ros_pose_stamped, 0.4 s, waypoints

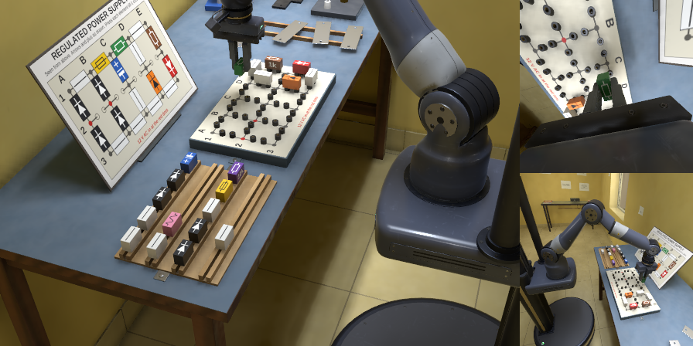R 579 -223 97, -1 0 -100, 100 -2 -1, 19. Base. Camera 6 1090 909, 30 -72 -62, -94 -35 -4
pose: {position: {x: 0.5792, y: -0.2229, z: 0.0967}, orientation: {x: -0.713, y: -0.701, z: 0.001, w: 0.003}}
gripper: {position: 0.0187}
base: {forward: 0.0000, left: 0.0000, turn_left: 0.000}

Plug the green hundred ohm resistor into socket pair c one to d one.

pose: {position: {x: 0.5857, y: -0.2452, z: 0.0612}, orientation: {x: -0.713, y: -0.701, z: 0.002, w: 0.000}}
gripper: {position: 0.0097}
